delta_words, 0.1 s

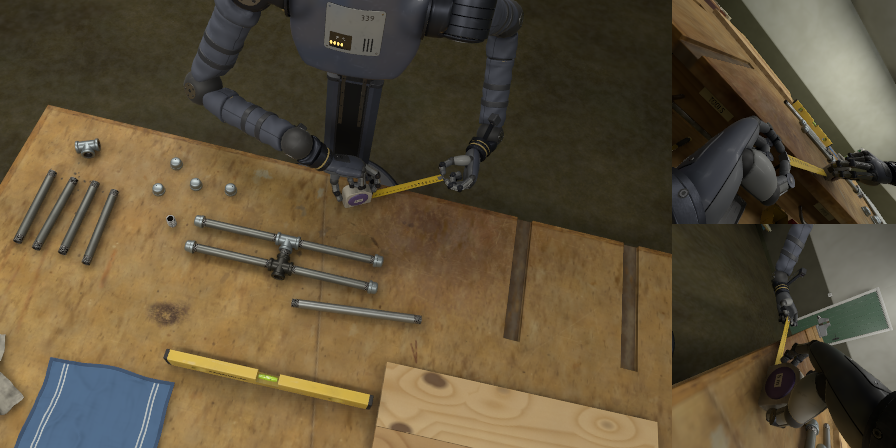R 114 1289 747, 26 89 -36, 95 -16 28, 72, tips 13 5 124, 24 91 125, 3 93 123, -9 41 59, -22 40 54. L 344 1316 810, -96 0 -29, -29 1 96, 4, tips 17 -34 107, 18 -62 108, 7 -45 64, -10 -43 57, -22 -42 51. Camera 1324, 5 89 45, 100 -5 0

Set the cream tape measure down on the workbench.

R left 1 down 7 near 1 tipleft 2 close 3t502500500i500495500m503499503r499500507l500499506 L right 1 near 1 tipaway 0 close 3t500500500i500501499m500500499r500500500l500500500
